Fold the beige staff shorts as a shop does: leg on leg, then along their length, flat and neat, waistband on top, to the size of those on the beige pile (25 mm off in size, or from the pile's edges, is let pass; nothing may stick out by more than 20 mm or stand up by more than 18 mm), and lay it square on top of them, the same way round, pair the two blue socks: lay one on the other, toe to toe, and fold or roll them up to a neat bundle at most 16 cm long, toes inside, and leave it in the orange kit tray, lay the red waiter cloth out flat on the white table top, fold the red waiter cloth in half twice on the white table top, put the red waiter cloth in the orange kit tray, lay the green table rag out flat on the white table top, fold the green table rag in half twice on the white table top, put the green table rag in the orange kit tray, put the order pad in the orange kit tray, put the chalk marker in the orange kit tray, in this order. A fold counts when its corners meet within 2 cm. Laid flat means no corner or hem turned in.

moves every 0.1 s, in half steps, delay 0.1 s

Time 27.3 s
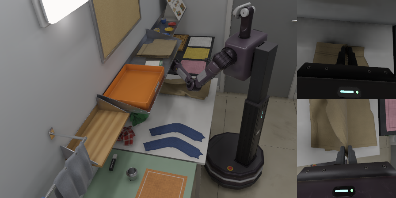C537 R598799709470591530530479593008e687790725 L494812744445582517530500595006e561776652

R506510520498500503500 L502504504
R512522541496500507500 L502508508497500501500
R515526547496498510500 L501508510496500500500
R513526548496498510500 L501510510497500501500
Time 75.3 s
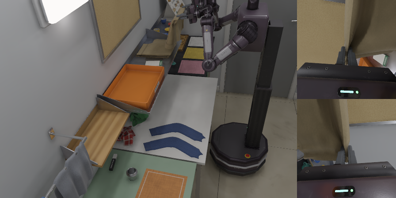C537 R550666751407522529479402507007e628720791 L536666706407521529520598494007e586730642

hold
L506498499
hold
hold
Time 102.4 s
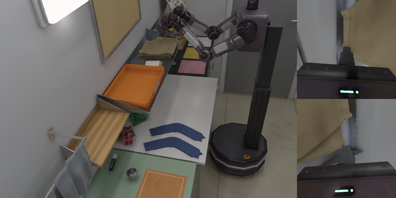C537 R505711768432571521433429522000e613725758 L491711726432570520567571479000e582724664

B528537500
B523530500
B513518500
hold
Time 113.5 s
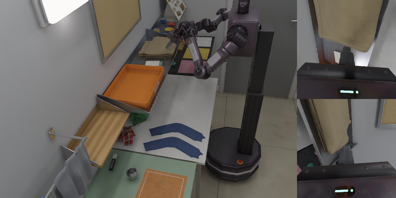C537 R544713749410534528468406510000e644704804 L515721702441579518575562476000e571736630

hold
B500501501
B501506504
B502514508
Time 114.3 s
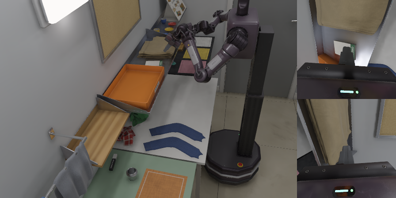C537 R536713734409534524467406509000e634705795 L509722686440579515576562479000e569737618

B505549529
L502498497 B505554532
B505558535
B505561537
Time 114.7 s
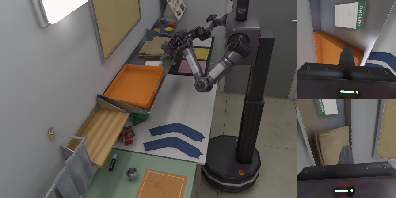C537 R523713702407534516466406506000e617705773 L500721652439579510578562486000e566737591

B505564538
B505566539
B506566539
B506566539
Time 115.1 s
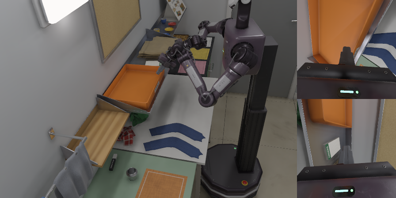C537 R511713659406534505466406502000e595705742 L494721607438579503579562496000e566737555

B505565539
B505563538
B505560536
B505556533
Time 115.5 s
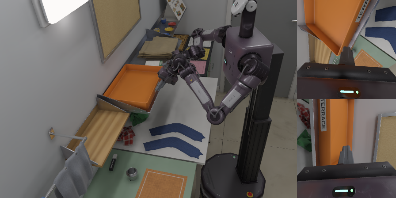C537 R503713615406534494466406498000e577705707 L492721561439579495579562505000e571737518

B505551530
B504545527
B504538523
B503532519
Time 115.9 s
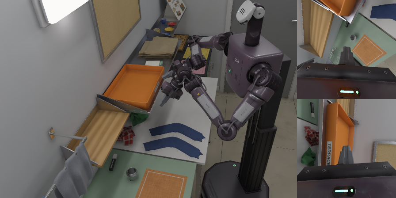C537 R501713581407534485466406494000e566705678 L495722526439579490578562512000e577737490

B503525515
B502517510
B501509506
hold
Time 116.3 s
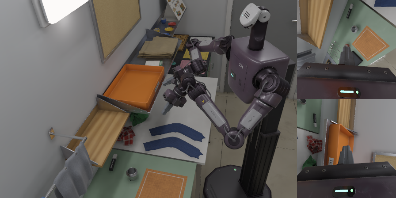C537 R501713566408534482467406493000e562705664 L498722511440579488577562516000e582737476

hold
hold
hold
hold
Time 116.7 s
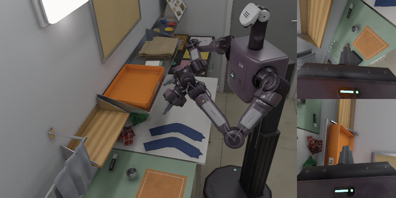C537 R501713567408534481467406493000e561705663 L498721512440579487577562515000e582737475

hold
hold
hold
hold
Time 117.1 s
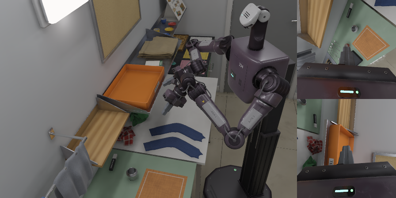C537 R501713566408534481467406493000e561705662 L498721511440579487577562516000e582737475

R506502499 L503502499
R505512496e498518496 L503512499e500514504
R505528496e499538494 L504526498e498530503
R505542496e498546496 L502540497e498540503
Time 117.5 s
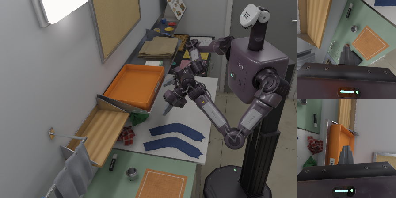C537 R501715566408534481467406493000e561705663 L498724511440579487577562515000e582738475

R505550496e497534501 L501548498e503546502
R504552498e496528502 L503550499e505546503
R506544499e498538499 L504542498e501544503
R507540497e498546496 L504540498e499542502
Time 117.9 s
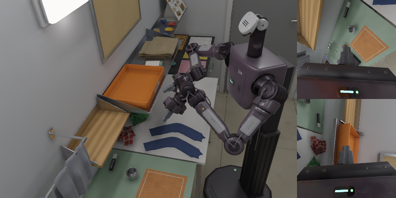C537 R501726566408534481467406493000e561712663 L498735511440579487577562516000e583747475

R507542497e498546496 L504540498e498542503
R505542496e498550496 L503538499e498542503
R504542498e499550497 L503540499e498542503
R506538499e500550496 L503538499e498540503
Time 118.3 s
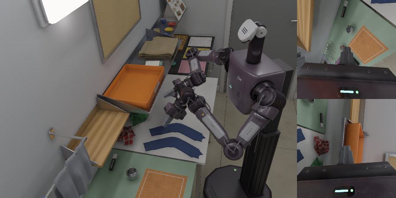C537 R501735566408534481467406493000e561722663 L498744511440579487577562516000e583757475

R506530499e500560493 L504528498e495536504
R505516496e501552491 L504514498e492524505
hold
L503498499
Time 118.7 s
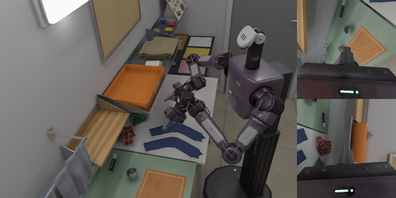C537 R501741566408534481467406493000e561732662 L498749511440579487577562515000e582764475

hold
hold
R506504499498502499510 L504504500501500498510
R507520504490506494507 L514518511507496497507
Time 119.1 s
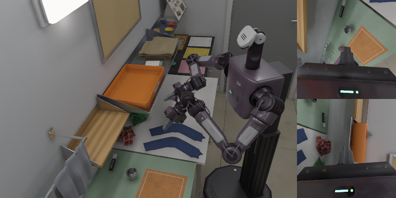C537 R501741566408534481467406493000e561733662 L498749511440579487577562516000e582764475

R510536511480512490509 L527534521514492497509
R512546515478516486500 L533540527517492496500
R512542515478516486504 L534540528517492496500
R514548511476514485500 L533540527517490496500
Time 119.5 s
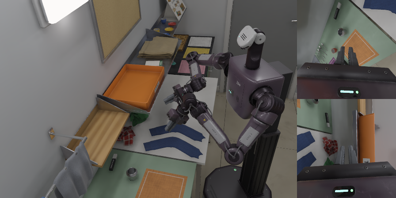C537 R502748569409539485459409510011e561729664 L503756516443582492578557525007e586767476

R513546510475514487504 L531540526517490496512
R513546510478514486500 L530540528515492495500
R513544510478516486504 L531540529516492493504
R513546510476516485500e528558494 L531540529518492494500
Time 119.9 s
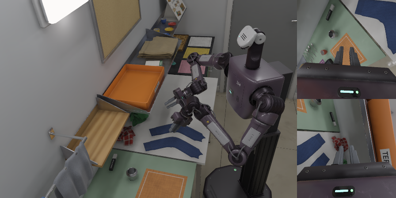C537 R504759572412546487452418531020e564731665 L509765523446584498578551537020e592771477

R513544510475514487504e551580494 L533540527517492496504
R513546510477514488500e569580495 L533540527517492496500
R513542510478514486504e580574493 L533538527517490496504
R511544512478516486500e592574489 L531540529515490495500
